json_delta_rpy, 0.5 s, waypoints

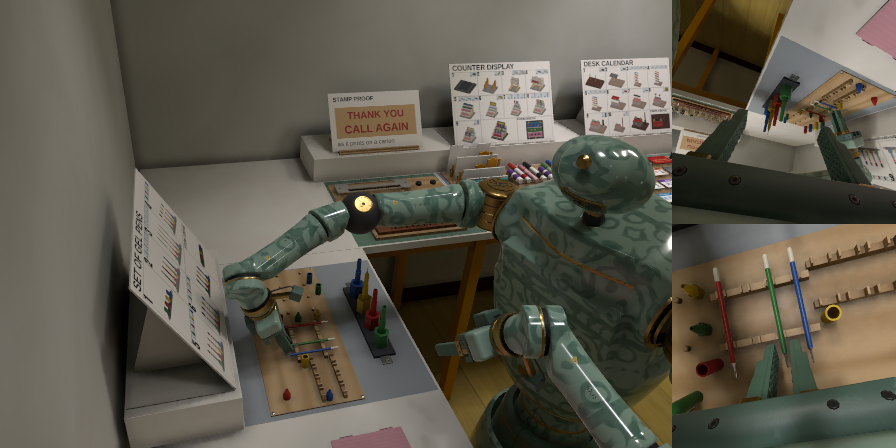R 593 -310 21, -41 10 -91, 24 97 0, 15. L 385 -7 197, -2 -71 -71, 100 -2 0, 80. Base. Camera 990 510 901, -45 -72 -53, -87 50 5

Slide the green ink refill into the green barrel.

{"right": {"position": {"x": -0.1, "y": -0.1, "z": -2.8}, "grip": 0.00}, "left": {"position": {"x": -0.1, "y": 0.0, "z": 0.0}}, "base": {"forward": 0.1, "left": -0.1, "turn_left": 0.0}}
